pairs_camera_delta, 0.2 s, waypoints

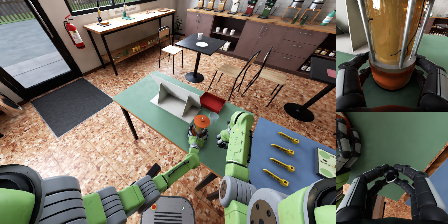R 346 204 747, 0 65 76, 99 12 -10, 8, tips 19 -12 146, 18 12 145, -18 12 146, -18 -13 145. L 220 132 857, 34 -56 75, 94 26 -22, 83, tips 18 51 147, 18 -49 147, -18 -50 147, -18 51 147. Base. Camera 770, 0 -65 -76

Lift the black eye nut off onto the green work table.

R: position x=+11 y=+29 z=+17 rotation rx=+0.0 ry=-1.9 rz=-2.3 grip=-8 thumb thumb_x=-1 thumb_y=+5 thumb_z=-2 index index_x=+1 index_y=-9 index_z=-4 middle middle_x=+1 middle_y=-11 middle_z=-5 ring ring_x=+1 ring_y=+11 ring_z=-4 | L: position x=+0 y=+1 z=+0 rotation rx=+0.0 ry=+0.1 rz=+0.1 grip=-15 thumb thumb_x=+0 thumb_y=-23 thumb_z=-2 index index_x=+1 index_y=+40 index_z=-7 middle middle_x=+1 middle_y=+41 middle_z=-7 ring ring_x=+1 ring_y=-42 ring_z=-6 | base forward=+0 left=+0 turn_left=+0.0
